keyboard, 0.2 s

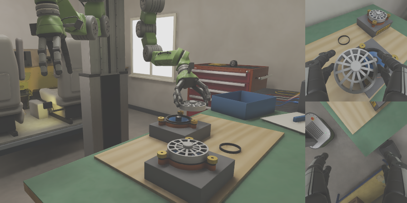R -272 67 658, 13 99 -9, 17 -11 -98, 126, tips 18 -74 147, 18 74 147, -18 74 147, -18 -74 147. L 165 209 883, 14 65 -75, -98 1 -18, 98, tips 18 57 146, 18 -57 147, -18 -59 146, -18 59 146. Base. Camera 351, 0 23 97, 100 -1 0

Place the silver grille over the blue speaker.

L> a30 f3 s22 e6 x1 middle 0 1 0
